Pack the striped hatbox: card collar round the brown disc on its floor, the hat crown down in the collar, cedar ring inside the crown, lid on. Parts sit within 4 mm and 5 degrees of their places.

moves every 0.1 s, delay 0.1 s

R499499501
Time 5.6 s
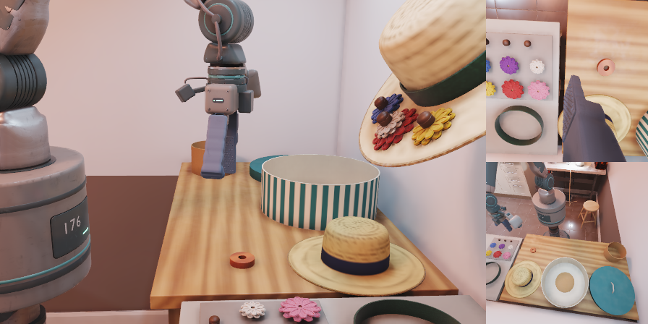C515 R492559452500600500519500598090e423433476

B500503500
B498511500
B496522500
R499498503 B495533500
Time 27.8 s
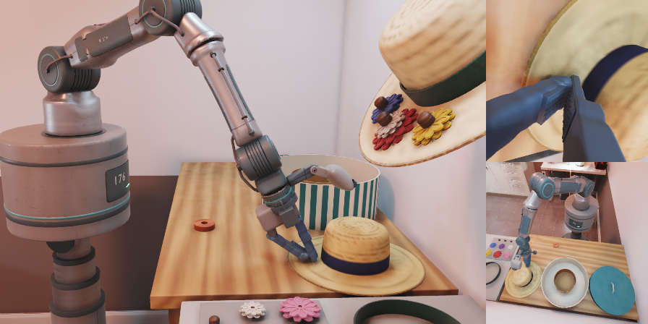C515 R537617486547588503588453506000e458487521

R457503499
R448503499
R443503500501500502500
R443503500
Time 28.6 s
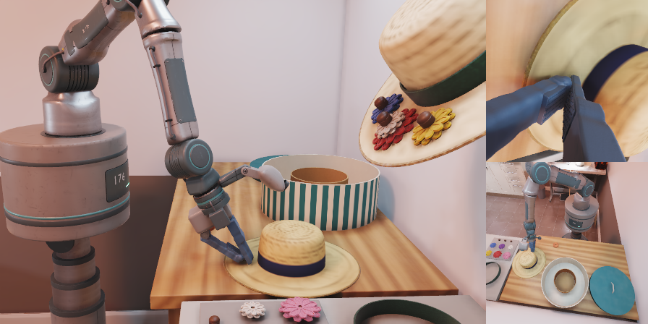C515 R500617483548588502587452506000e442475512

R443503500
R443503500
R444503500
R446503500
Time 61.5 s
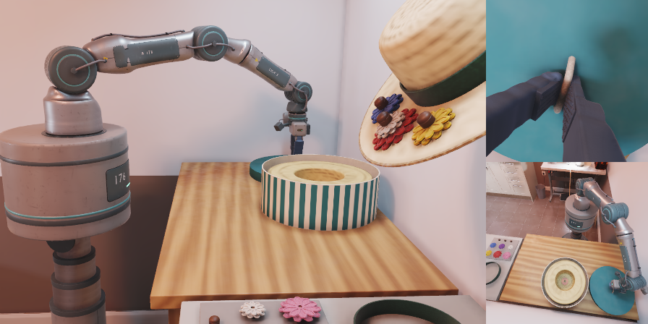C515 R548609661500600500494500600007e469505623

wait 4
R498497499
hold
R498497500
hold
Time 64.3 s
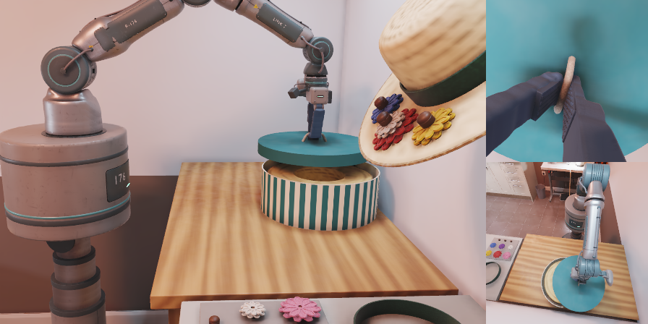C515 R552573590501600500493500600007e465467584

R501509453
R501506472
R500501490
hold
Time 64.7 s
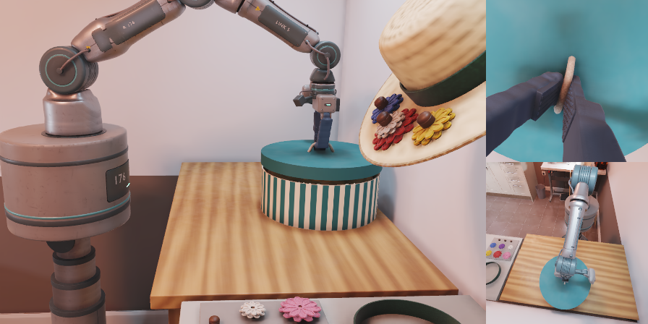C515 R553576571500600501493499600007e467469575

hold
hold
hold
hold
hold
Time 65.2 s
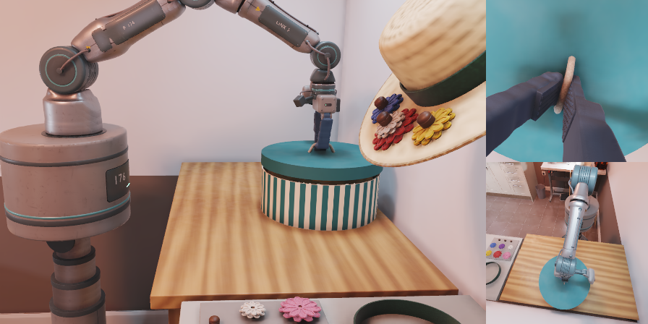C515 R553576571501600500494500600007e467469575

hold
R498503501
R497508502
R497512502
R498512500
R499513499
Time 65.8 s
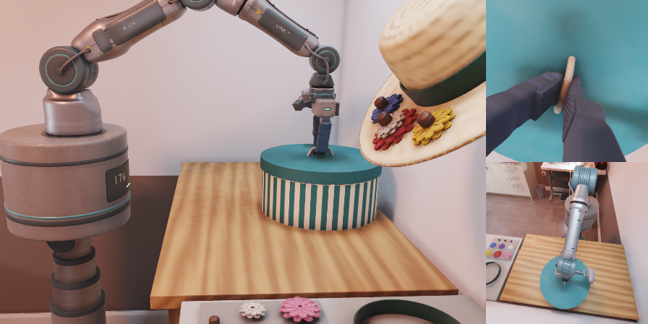C515 R553579572500600500494500600007e468471575

R499514499
R499511500
R499506500
R499501500
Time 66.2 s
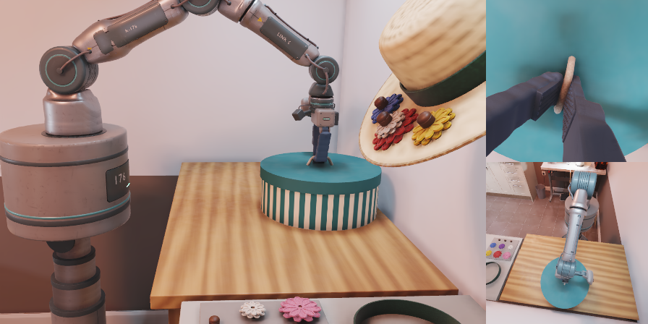C515 R553585571500600500494500600007e469474575

hold
hold
R498500500500500500523
hold
hold
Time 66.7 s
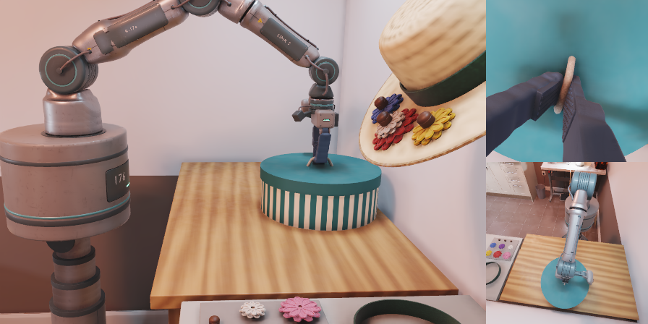C515 R553586572500600500494500600009e470474575

R499499499
R499494501500500500504
R499485503
R499472504500500500528
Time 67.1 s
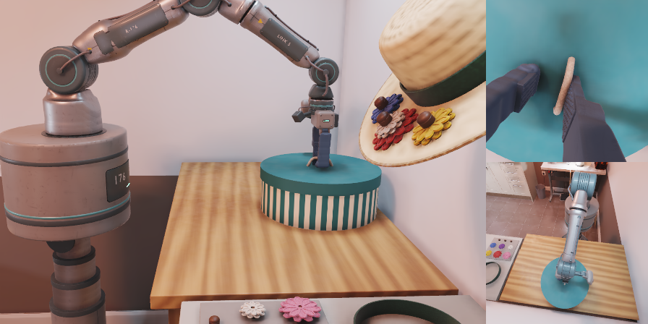C515 R553586572500600500494500600034e470474575

R499459503
R499450502500500500540
R499447501500500500528
R498460501
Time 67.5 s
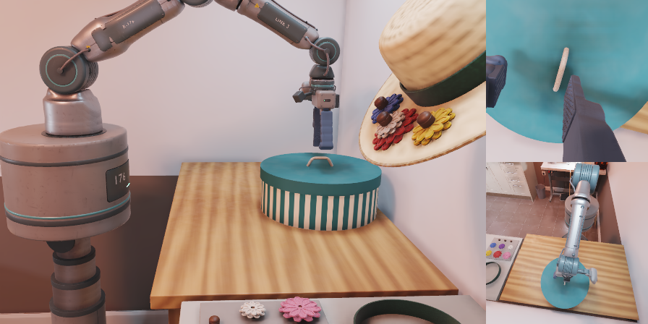C515 R553567573500600500494500600087e464465576

R498480500
hold
hold
hold
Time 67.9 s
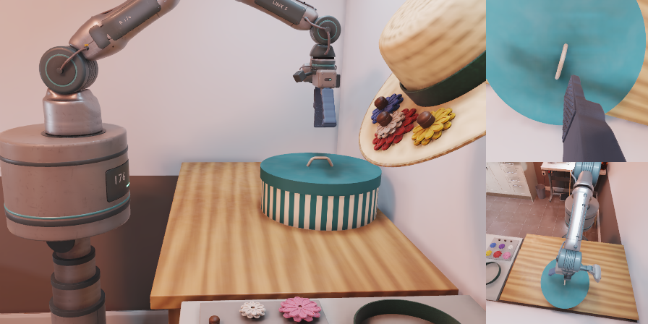C515 R553560573500600500494500600090e463463576

hold
hold
R499499500
hold
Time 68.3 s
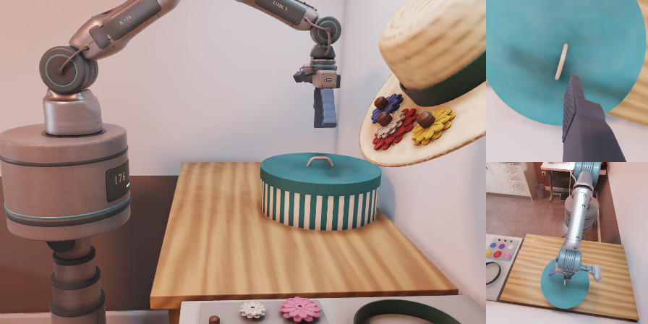C515 R553560573500600500494500600090e463463576

hold
hold
hold
hold
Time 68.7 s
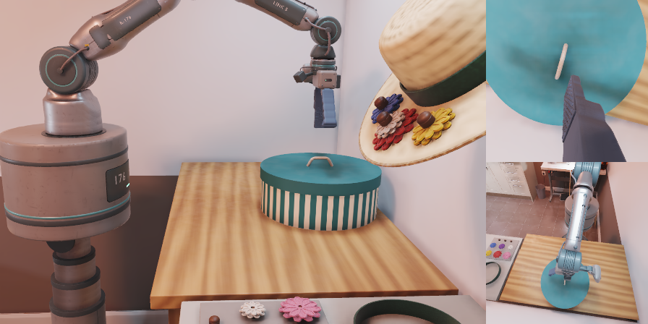C515 R553560574500600500494500600090e463463576

done
